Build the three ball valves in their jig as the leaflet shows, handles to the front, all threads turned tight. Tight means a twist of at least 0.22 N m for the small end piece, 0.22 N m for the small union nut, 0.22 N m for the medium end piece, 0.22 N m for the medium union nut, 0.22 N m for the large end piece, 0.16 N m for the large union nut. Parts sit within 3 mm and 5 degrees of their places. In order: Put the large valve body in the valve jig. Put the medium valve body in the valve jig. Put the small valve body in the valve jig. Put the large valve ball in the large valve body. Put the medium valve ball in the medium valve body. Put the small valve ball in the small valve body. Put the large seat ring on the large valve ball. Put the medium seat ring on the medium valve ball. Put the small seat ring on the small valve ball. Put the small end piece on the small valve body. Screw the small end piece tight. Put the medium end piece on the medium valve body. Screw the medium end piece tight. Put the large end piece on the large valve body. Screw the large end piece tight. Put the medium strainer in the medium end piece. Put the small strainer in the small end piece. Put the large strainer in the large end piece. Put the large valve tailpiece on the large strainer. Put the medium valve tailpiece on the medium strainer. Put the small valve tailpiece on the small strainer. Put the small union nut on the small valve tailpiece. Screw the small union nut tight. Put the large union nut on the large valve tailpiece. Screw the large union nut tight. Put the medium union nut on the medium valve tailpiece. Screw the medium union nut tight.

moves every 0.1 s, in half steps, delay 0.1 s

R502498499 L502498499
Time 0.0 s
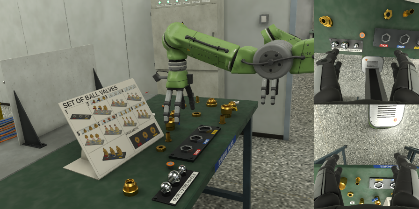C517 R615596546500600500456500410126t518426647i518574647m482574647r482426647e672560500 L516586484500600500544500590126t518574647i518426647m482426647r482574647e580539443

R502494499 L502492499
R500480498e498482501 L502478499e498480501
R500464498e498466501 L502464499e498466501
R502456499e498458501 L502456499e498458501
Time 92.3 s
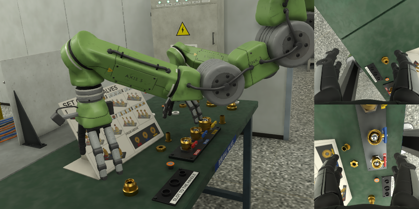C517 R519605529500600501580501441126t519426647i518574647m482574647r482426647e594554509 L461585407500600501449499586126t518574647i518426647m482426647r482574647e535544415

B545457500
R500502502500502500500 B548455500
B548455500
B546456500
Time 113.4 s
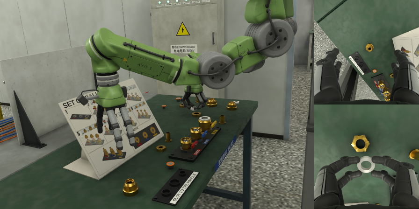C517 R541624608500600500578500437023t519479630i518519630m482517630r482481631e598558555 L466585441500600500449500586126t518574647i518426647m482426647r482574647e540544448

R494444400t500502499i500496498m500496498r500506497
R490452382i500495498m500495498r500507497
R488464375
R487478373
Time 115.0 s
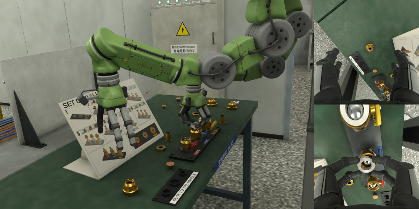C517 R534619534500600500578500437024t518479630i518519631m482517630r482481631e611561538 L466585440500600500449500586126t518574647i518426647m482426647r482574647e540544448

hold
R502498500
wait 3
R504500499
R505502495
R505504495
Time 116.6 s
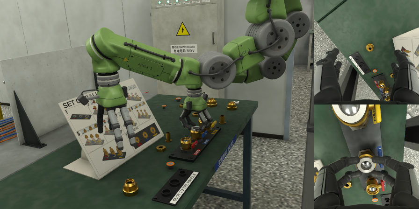C517 R534623533500600500578500437024t518479630i518519631m482517630r482481630e611562538 L466585440500600500449500586126t518574647i518426647m482426647r482574647e540544448

hold
Rt500501499i500498499m500498499r500502499
Rt500501500i500499500m500499500r500501500
Rt500499500i500501500m500501500r500499500
Rt500498500i500502500m500502500r500498500
Rt500497500i500503500m500503500r500497500
Rt500496500i500504500m500504500r500496500
Rt500498500i500504500r500496500
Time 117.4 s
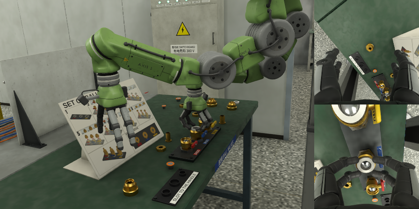C517 R534623533500600500578500437027t518477630i518520630m482519630r482479630e612562538 L466585440500600500449500586126t518574647i518426647m482426647r482574647e540544448

Ri500504500r500496500
hold
Rr500498501
Ri500499500
R502498500i500499500
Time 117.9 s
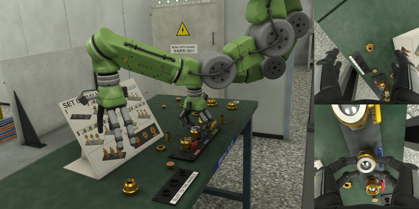C517 R534623533500600500578500437033t518475630i518524630m482521630r482475630e612562538 L466585440500600500449500586126t518574647i518426647m482426647r482574647e540544448

R502490500
R502478500
R502472517m500502500r500501500
R499472545t500501500
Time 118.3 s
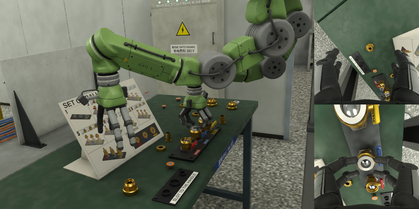C517 R534620534500600500578500437032t518475630i518524630m482522630r482475631e612562538 L466585440500600500449500586126t518574647i518426647m482426647r482574647e540544448

R505476578
R518480608500502498500
R531486623
R540492628500502500500
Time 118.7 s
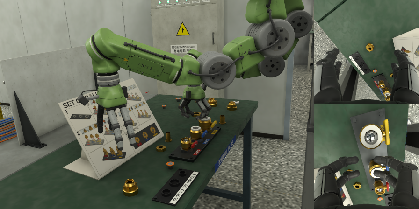C517 R536615551500600499577500436031t518476630i518524630m482523630r482476631e612560539 L466585440500600500449500586126t518574647i518426647m482426647r482574647e540544448

R546496629502502500500
R551498626
R553500625502502499500
R556502623
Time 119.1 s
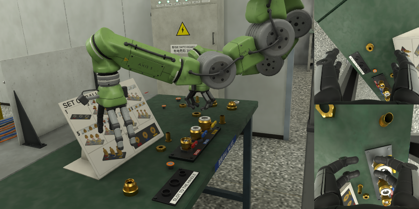C517 R546615578500600499576500436031t518476630i518524630m482523630r482476631e613559540 L466585440500600500449500586126t518574647i518426647m482426647r482574647e540544448

R560506622502504500500
R560506622
R564506621502502499500
R567508620502502499500
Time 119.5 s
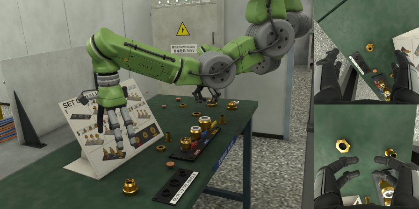C517 R558616604499600499575500434031t518476630i518524630m482523630r482476631e609558545 L466585440500600500449500586126t518574647i518426647m482426647r482574647e540544448

R570510617
R572510615502502499500
R577510612
R580512609502502499500
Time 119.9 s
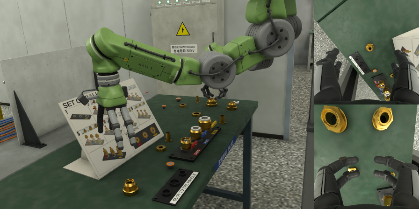C517 R573618628500600499574499433031t518476630i518524630m482523630r482476631e606557557 L466585440500600500449500586126t518574647i518426647m482426647r482574647e540544448

R585514606504504499500
R590514601
R594516592502502500500
R599516581
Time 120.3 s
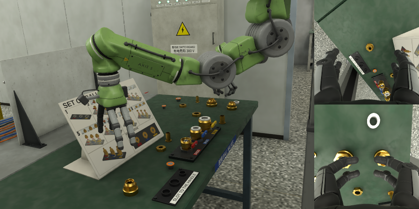C517 R591621650500600499573500431031t518476630i518524630m482523630r482476631e607554573 L466584440500600500449500586126t518574647i518426647m482426647r482574647e540544448

R592516562
R575514539
R548508520
hold
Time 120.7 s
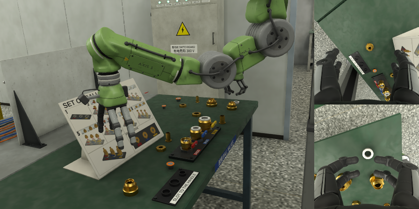C517 R609625662499600499572500431031t518476630i518524630m482523630r482476631e613549585 L467584441500600500449500586126t518574647i518426647m482426647r482574647e540544448

R505498497502502499500
hold
R500498498
R500508498m500499500r500501499
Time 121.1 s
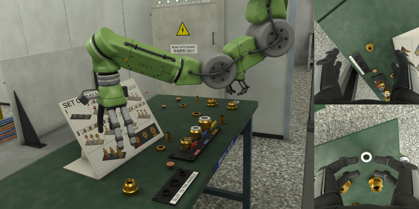C517 R610625662500600500572500430031t518476630i518524630m482523630r482476631e613549586 L466584440500600500449500586126t518574647i518426647m482426647r482574647e540544448

R500524498500498500500t500503499i500496499m500496499r500505498
R499538498t500502500i500498500m500498500r500502500
R498546500r500502500
R500544498t500503500i500496499m500496499r500504499
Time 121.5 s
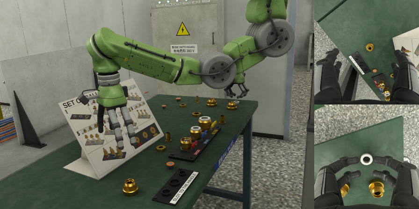C517 R610631662500600500573500431027t518478630i518521630m482521630r482478630e613549587 L467584440500600500449500586126t518574647i518426647m482426647r482574647e540544448

R500532498t500499500i500499500m500499500r500501500
R500518498t500501500i500496499m500496499r500504499
R501508496t500500501i500501501m500502501r500499501
hold
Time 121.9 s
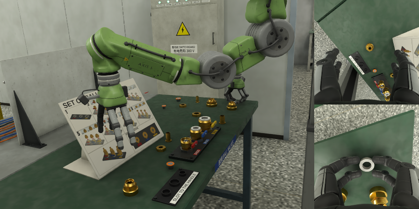C517 R610637662500600500572500431024t518479630i518519630m482519630r482481630e613549589 L467584441500600500449500586126t518574647i518426647m482426647r482574647e540544448

Ri500502501m500502501r500498501
hold
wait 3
R500496498
hold
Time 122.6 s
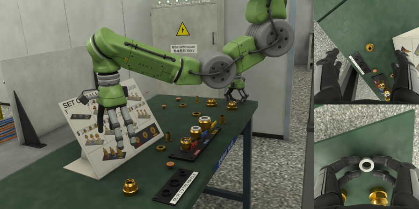C517 R610638662500600500572500431025t518479631i518520630m482521630r482479630e613550589 L467584440500600500449500586126t518574647i518426647m482426647r482574647e540544448

hold
hold
R500498498500498500500t500506500i500495500m500495500r500505500
Ri500490500m500490500r500510500
Ri500495500m500493500r500505500
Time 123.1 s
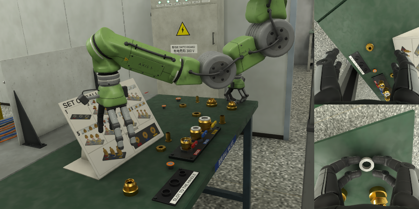C517 R610637662500600500573500432021t518482631i518519631m482519631r482481631e613550589 L467584440500600500449500586126t518574647i518426647m482426647r482574647e540544448

Rt500503500i500495500m500495500r500505500
Rt500498499i500498499m500499499r500502499
Rt500500498i500495497m500496497r500505497
Rt500502497i500493496m500493496r500507496
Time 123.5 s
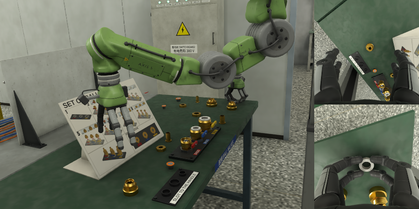C517 R610637662500600500573500432015t518484631i518515631m482514631r482485631e613550589 L467584440500600500449500586126t518574647i518426647m482426647r482574647e540544448

Rm500494497
Rt500504499i500492497m500494498r500508497
hold
R502496499
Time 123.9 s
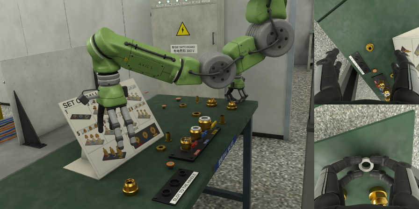C517 R610637662500600500573500432015t519484630i518515631m482513630r482485631e613550589 L467584440500600500449500586126t518574647i518426647m482426647r482574647e540544448

R502494499i500492496m500494497r500508496
R500486498
R497476495
R484456490
